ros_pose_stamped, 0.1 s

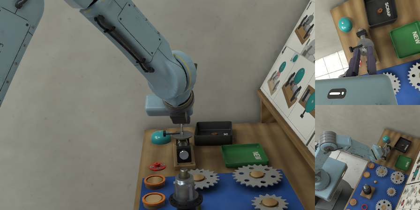R 474 362 106, 14 68 -72, 98 -19 0, 17. Camera 440 -597 440, -3 96 -29, 100 0 -8
pose: {position: {x: 0.4736, y: 0.3621, z: 0.1058}, orientation: {x: -0.717, y: -0.589, z: -0.289, w: 0.236}}
gripper: {position: 0.0170}

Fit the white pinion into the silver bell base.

pose: {position: {x: 0.4732, y: 0.3623, z: 0.1018}, orientation: {x: -0.717, y: -0.589, z: -0.289, w: 0.236}}
gripper: {position: 0.0000}
